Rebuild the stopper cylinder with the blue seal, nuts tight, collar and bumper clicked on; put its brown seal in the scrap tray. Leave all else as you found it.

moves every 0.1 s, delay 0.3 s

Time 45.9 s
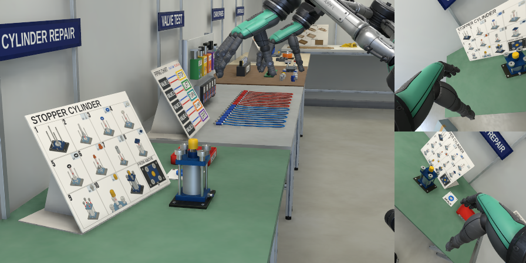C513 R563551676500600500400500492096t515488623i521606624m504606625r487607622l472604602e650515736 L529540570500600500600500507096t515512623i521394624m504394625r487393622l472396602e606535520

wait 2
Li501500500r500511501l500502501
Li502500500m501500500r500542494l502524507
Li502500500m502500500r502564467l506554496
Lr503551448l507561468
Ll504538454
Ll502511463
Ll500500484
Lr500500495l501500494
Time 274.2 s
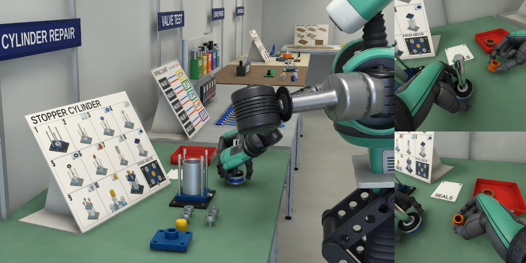C513 R527625693488579439402500520010t515529624i515564625m506544564r490541557l478541552e631566752 L530627662511586550598499480041t515491624i515415625m507456574r490460566l479461560e533558554

R508463475r499501499 L494466470499500500500e513474466
R509465473 L493466469495500501500e514471470
R508467474 L493465472491500502500e513468479
R507474478 L495471478486500503500e508468492
R505480484 L496476485484500504500
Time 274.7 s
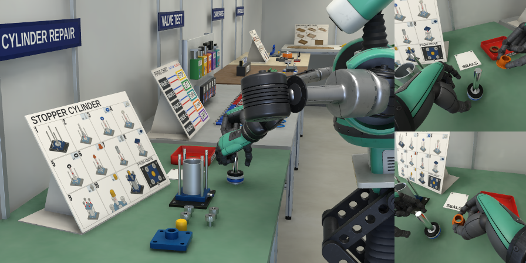C513 R530604684487579440402500520010t515529624i515564625m506545562r490542556l478542551e632557753 L528613651510587549598500480041t515491624i515415625m507456574r490460566l479461560e537550542

R502489492 L499486493489501502500
hold
L499499499499500500500
hold
L500500500
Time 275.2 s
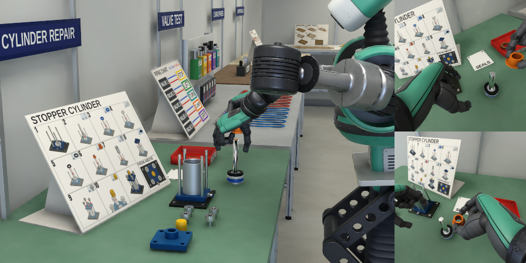C513 R533594676488579440402500520010t515529624i515564625m506545562r489543556l478542551e630559753 L526601641506595531598500480041t515491624i515415625m507456574r490460566l479461560e541536538

hold
R500499493
R498499481
R496499473
R495500471
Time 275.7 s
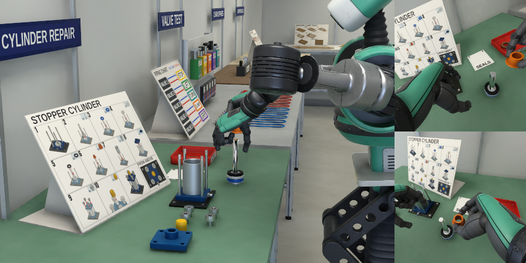C513 R533594676488579440402500520010t515529624i515564625m506545562r489543556l478542551e630559753 L526601641506595530598500480041t515491624i515415625m507456574r490460566l479461560e540536539

R496501476
R499504486
R500506494
R501508498
R500513500
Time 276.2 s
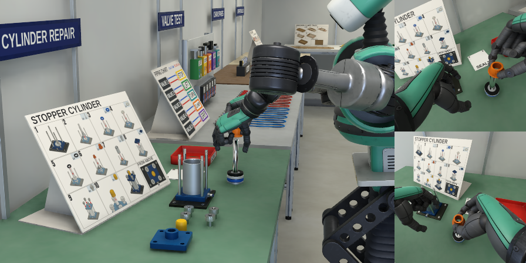C513 R531594663488579440402500520010t515529624i515564625m506545562r489543556l478542551e619577748 L525601641506595530598500480041t515491624i515415625m507456574r490460566l479461560e540536539

R500519500
R500525500
R501530500
R501533500
R501532500
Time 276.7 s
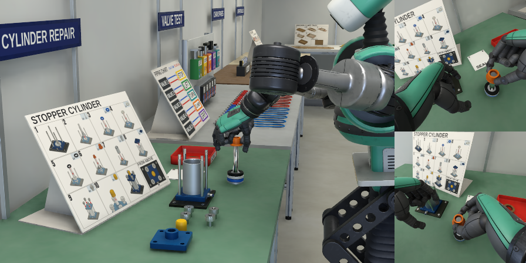C513 R531601662487579440402500520010t515529624i515564625m506545562r489543556l478542551e620580747 L525601641506595530598500480041t515491624i515415625m507456574r490460566l479461560e540536539

R501523500
R501510500
hold
hold
hold
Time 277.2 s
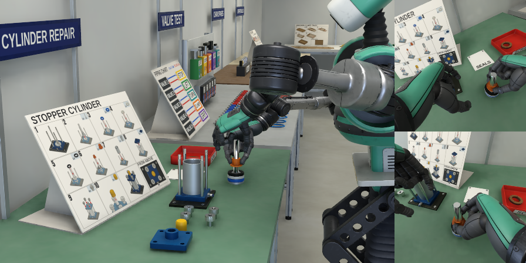C513 R531616662487579439402500520010t515530624i515564625m506545562r489543556l478542551e623584745 L525601641506595530598500480041t515491624i515415625m507456574r490460566l479461560e540536539

R500501500t501517495i503482494m500500501
R500503500t502521493i504478492
R500505500
R500505500
R500505500i503477492
R500505500
R500506500
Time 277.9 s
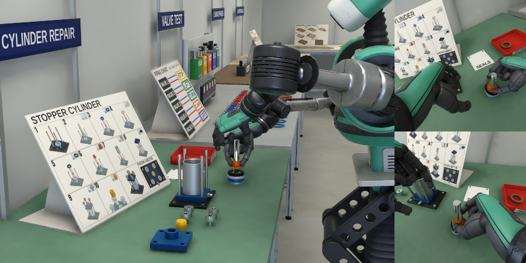C513 R531617662487579439402500520009t516530624i516564625m506545563r489543556l478542551e624585745 L525601641506595530598500480041t515491624i515415625m507456574r490460566l479461560e540536539

R501506501
R501506501
R500500500
hold
hold
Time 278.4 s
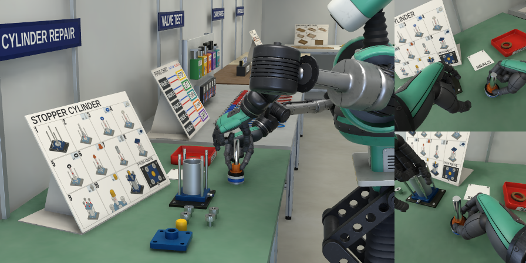C513 R531620662487578439402500520009t516530624i515564625m507545563r489543556l478542551e624586745 L525601641506595530598500480041t515491624i515415625m507456574r490460566l479461560e540536539

hold
hold
hold
R500502500t501524491i505474489
R500505500t501530488i506469486
R501507500t501531487i506468485
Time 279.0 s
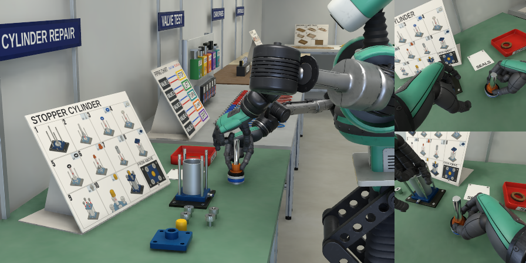C513 R531620662487579439402500520009t516530624i515564625m507545563r489543556l478542551e624586744 L526601641506595530598500480041t515491624i515415625m507456574r490460566l479461560e540536539

R501509500t501532487i506467485
R500510500i506467484
R500512500
R500513500t502532486
R500512500501500498500
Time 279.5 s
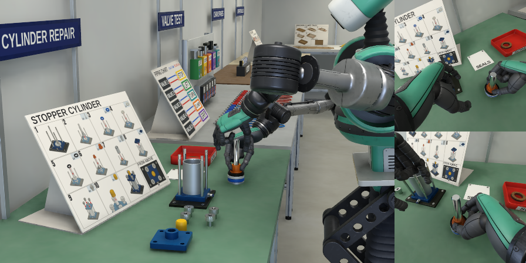C513 R531620662486578439402499520008t517531624i516563626m506545563r489543556l478542551e625586744 L526601641506595530598500480041t515491624i515415625m507456574r490460566l479461560e540536539

R500508500
R500503500
R500499500
R500496500
R501496500
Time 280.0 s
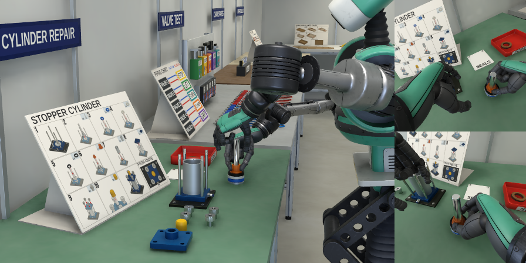C513 R531621662486578439402498520008t517531624i516563625m506545563r489543556l478542551e625586744 L526601641506595530598500480041t515491624i515415625m507456574r490460566l479461560e540536539

hold
hold
hold
Rt502524491i504474490 Lt500498500i500503500
R499499500t500509498i501491498 Lt500492500i500509500
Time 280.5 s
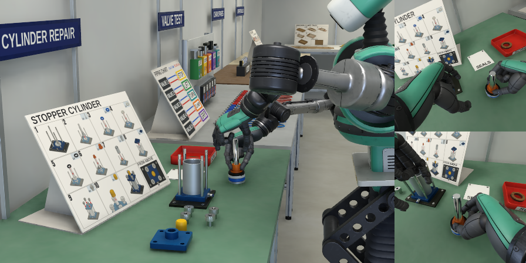C513 R531620662487579440402500520008t516531624i516564625m506545563r489543556l478542551e624586744 L525601641506595530598500480041t515491624i515415625m507456574r490460566l479461560e540536539

R500500500t500499500i500501500 Lt500488500i500512500
Rt501499500i500501500 Lt500489500i500512500
R500500500t501499500i500502500 Lt500491500i500505500
R500500501t501498500i500502500 L501499502t500498500i500504500
R502498507t500495500i500505500m500500502r500499501l500499501 L505495515t500498500i500503500
R503494513t500492500i500506500m500499505r500499502 L509491529i500501500
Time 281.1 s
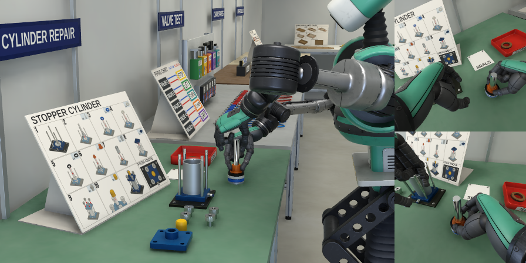C513 R531620662487579440402500520012t515529624i515566626m506545563r489543556l478542551e624586744 L525601641506595530598500480024t515481624i515427625m507456574r490460566l479461560e540536539

R504491517t499494500m500500506r500500505l501498505 L510490532t500494499i500506499m500500499r500500499l500500499
R504487520m500500506r500499504l501499503 L508492527t500499500i499500500m500500501r499500500l501500500e493492528
R506479525m500500506r500499507l501499506 L505495515t500496499i500505499m499500500l500500499
R507471531 L502498505t500500501i500499500m499500501r500500501l500500501
R506466535501500500500r500499504l500499504
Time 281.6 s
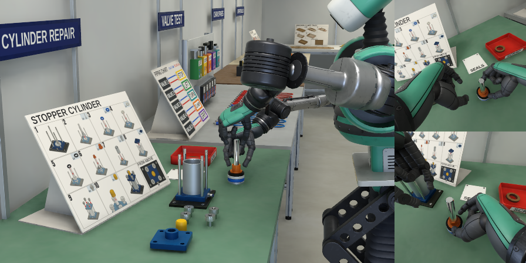C513 R532618667487579440402500520021t516522624i515572626m506544568r490542558l478541552e627580747 L528598651506595530598500480017t515476624i515431625m507456574r490459566l479461560e537534549

R504463537503500499500t500501500m500500501r500500502 L500499500i500498501
R500462538511500498500
R496463538519500496500 Lt500500499
R495464537523500494500 Ll500500499
R494465537524500494500l501500500
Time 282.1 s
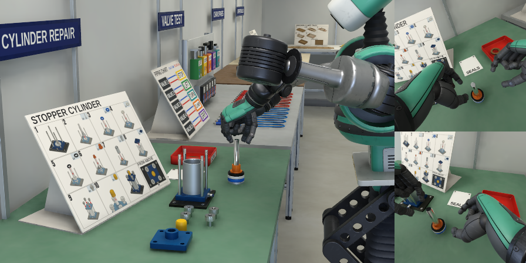C513 R535603684488580442402500520023t515521624i515573626m507544573r490540565l478539559e635548753 L529597655506595530598500480015t515475625i515432625m506457574r490460566l479461560e536532553

R494466537523500494500e476560504 L500500501
R495468537522500494500e465561500
R496473530520499495500 L500499501
R497479522516500496500
R498489512509500497500
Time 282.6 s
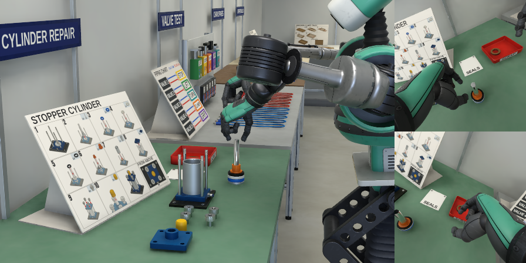C513 R532585705495597477402499521022t515522624i515573626m507544574r490540566l479539559e632553753 L529597655506595530598500480015t515474624i515432626m506457574r490460566l478461559e535532553

R499496504 L501500500
hold
hold
hold
hold
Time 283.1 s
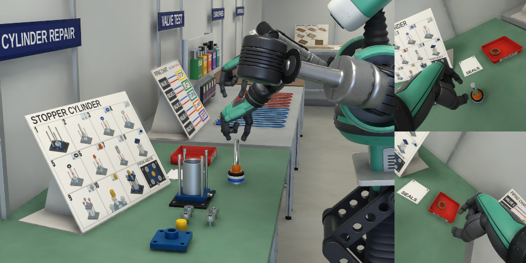C513 R530575716500600499402500520022t515522624i515573626m507544574r490540566l479539559e621563752 L529597655506595530598500480015t515475624i515432626m506457574r490460566l478461559e535532554

L501504504
L501508508
L502510510
L502510511
L501510510
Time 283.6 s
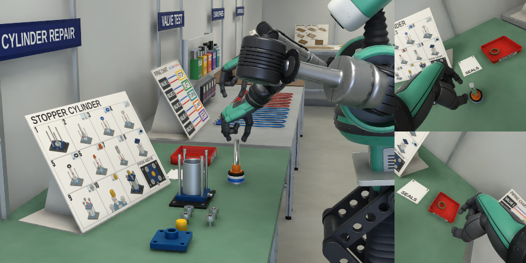C513 R530575716500600500402500520022t515522624i515573626m507544574r490540566l479539559e620563752 L530598656506595530598500480015t515475624i515432626m506457574r490460566l478461559e535533555

L501509509
L501505505
L501501502
hold
hold
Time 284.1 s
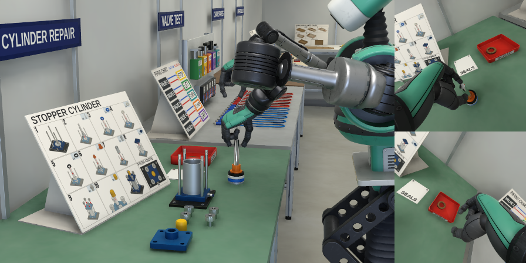C513 R530575716500600500402500520022t515522624i515573626m507544574r490540566l479539559e620563752 L530603662506595530598500480015t515475624i515432626m506457574r490460566l478461559e533536561

Lt500499501i500504500
Lt500496501i500506500
Lt500496500
Lt500494500i500507500
Lt500494500i500506500
Li501506500
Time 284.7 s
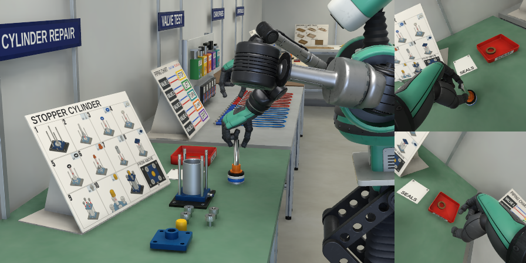C513 R530575716500600500402500520022t515522624i515573626m507544574r490540566l479539559e620563752 L530603662506595530598500480011t515473625i516436626m506457574r490460566l478461559e533536562

Lt500495499i500501499
Li501507498r500500499
Lt500492497i501511496m500500497r500500497l501500498
Lt501489496i502515495
Lm501500497r500500497l501499497
Lt501488496m501500497r500500497
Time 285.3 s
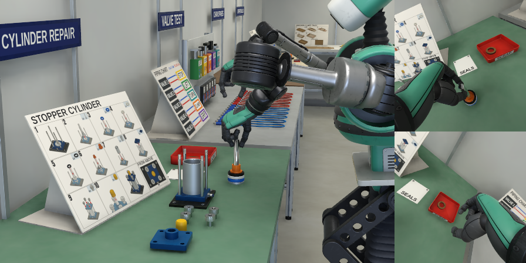C513 R530576716500600500402500520022t515522624i515573626m507544574r490540566l479539559e620563752 L530603662506595530598500480004t515467625i516440626m506456574r490460566l478461559e533536562

Li502512496m500500497r500500497l501500498
L500493500m500500497r500500497l500500498
L500485500e502490497
L500474499t502488497m500500497r500500497l500500498e505484495
L501464499e505484493
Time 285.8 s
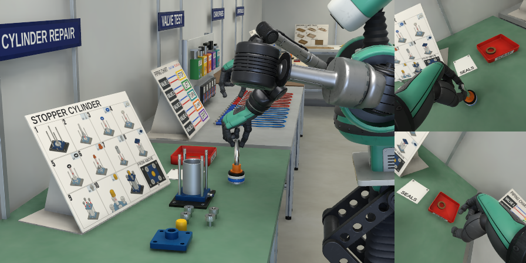C513 R530576716500600500402500520022t515522624i515573626m507544574r490540566l479539559e620563752 L530603662506595530598500480003t515467624i516442626m506456569r490460561l479460555e533536562

L501454500m500500497r500499497l500499498e507480494
L500450500e508479494
L500447500m500500497l500499498e509478493
L497448497m500499498r499499499l500499499e510479491
L487463484
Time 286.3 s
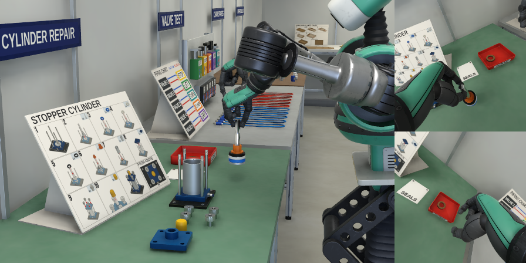C513 R530576716500600500402500520022t515522624i515573626m507544574r490540566l479539559e621563752 L530586662506595530598500480003t515467624i516442626m507456566r490459557l479460552e535528560

L476480470
L469492461m500500499r500498499
L467497458
L466499458e514513461
L467499460e515512466
